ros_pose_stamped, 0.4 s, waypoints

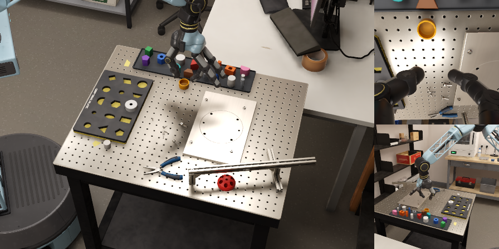R 715 -259 988, -12 -20 -97, 80 -60 3, 37, tips 0 -32 176, 30 124 157, 0 28 178, -30 123 159. Base. Camera 283 -1594 2383, 20 61 -76, 95 -30 1
pose: {position: {x: 0.7149, y: -0.2585, z: 0.9879}, orientation: {x: 0.890, y: 0.441, z: -0.102, w: 0.065}}
gripper: {position: 0.0368}
thumb: {thumb_x: 0.0000, thumb_y: -0.0317, thumb_z: 0.1758}
index: {index_x: 0.0303, index_y: 0.1245, index_z: 0.1571}
middle: {middle_x: 0.0000, middle_y: 0.0284, middle_z: 0.1776}
ring: {ring_x: -0.0303, ring_y: 0.1230, ring_z: 0.1586}
base: {forward: 0.0000, left: 0.0000, turn_left: 0.000}

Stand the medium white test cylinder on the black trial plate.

pose: {position: {x: 0.8412, y: -0.2571, z: 0.9875}, orientation: {x: 0.971, y: 0.237, z: -0.031, w: 0.025}}
gripper: {position: 0.0375}
thumb: {thumb_x: 0.0000, thumb_y: -0.0323, thumb_z: 0.1760}
index: {index_x: 0.0303, index_y: 0.1250, index_z: 0.1566}
middle: {middle_x: 0.0000, middle_y: 0.0291, middle_z: 0.1775}
ring: {ring_x: -0.0303, ring_y: 0.1244, ring_z: 0.1571}
base: {forward: 0.0001, left: 0.0000, turn_left: 0.000}
